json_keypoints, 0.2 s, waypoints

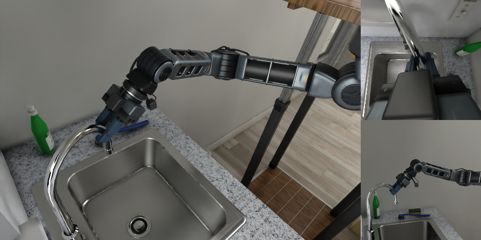R 958 -342 291, 71 -6 -70, 11 -98 19, 26. Camera 1112 102 747, -52 -53 -67, -76 64 8
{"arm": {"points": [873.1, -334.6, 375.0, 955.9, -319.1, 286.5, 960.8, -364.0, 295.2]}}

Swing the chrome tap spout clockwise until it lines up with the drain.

{"arm": {"points": [867.6, -295.9, 374.5, 950.8, -305.4, 288.0, 950.0, -325.0, 291.7]}}
